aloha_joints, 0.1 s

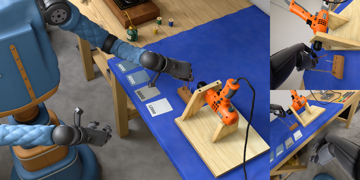R joints 65 -11 -86 54 -83 49 -143, 387 254 119, -70 40 -59, 69 60 -40, 20, tips 16 29 124, 25 65 124, 6 65 124, -14 66 121. L joints -1 36 23 109 -13 -89 22, 353 662 154, -25 45 -86, -64 -74 -21, 0, tips 25 -56 117, 26 -71 127, 6 -35 77, -12 -33 68. Torso joints 506. Camera 1077 63 1188, -57 28 -77, 46 89 -2
[-0.013, 0.632, 0.404, 1.895, -0.222, -1.561, 0.389, 0.00, 0.025, -0.056, 0.117, 0.026, -0.071, 0.127, 0.006, -0.035, 0.077, -0.012, -0.033, 0.068, 1.141, -0.197, -1.500, 0.945, -1.456, 0.852, -2.496, 0.21, 0.016, 0.029, 0.124, 0.025, 0.065, 0.124, 0.006, 0.065, 0.124, -0.014, 0.066, 0.121, 0.506]

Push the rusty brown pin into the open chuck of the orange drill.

[0.050, 0.635, 0.462, 1.872, -0.141, -1.641, 0.413, 0.00, 0.025, -0.057, 0.116, 0.026, -0.069, 0.126, 0.006, -0.034, 0.077, -0.012, -0.033, 0.068, 1.141, -0.197, -1.500, 0.946, -1.456, 0.851, -2.495, 0.21, 0.016, 0.028, 0.124, 0.026, 0.065, 0.124, 0.006, 0.065, 0.124, -0.015, 0.066, 0.121, 0.506]
